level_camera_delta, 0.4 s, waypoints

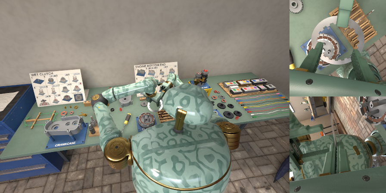R 97 650 695, -55 35 -76, 21 94 28, 1. L 61 634 646, 20 94 28, 77 3 -63, 54. Base. Camera 865, 0 67 75, 100 1 0

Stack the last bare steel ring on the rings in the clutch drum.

R501500500500500500499 L507525509501502500500
